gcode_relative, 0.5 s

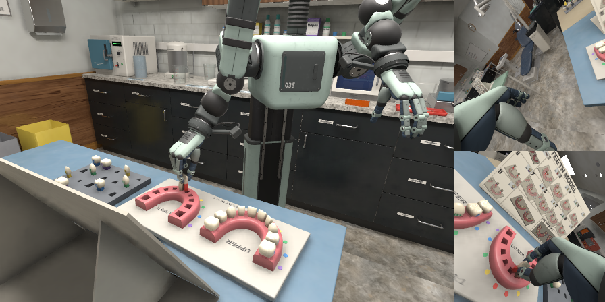R 348 -391 75, 3 -7 -100, 57 -82 8, 1, tips 13 30 104, 14 50 106, 6 38 52, -8 36 46. L 471 45 230, 0 0 -100, -100 0 0, 81, tips 13 10 103, 18 -89 104, 3 -89 105, -11 -90 102. Base. Camera 933 -408 395, -90 19 -39, 20 98 2

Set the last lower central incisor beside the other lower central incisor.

T1 G91 G1 X-0.1 Y1.3 Z-19.8 A-0.6 B-0.3 C-0.2 S0.0
T2 G91 G1 X0.0 Y0.2 Z0.0
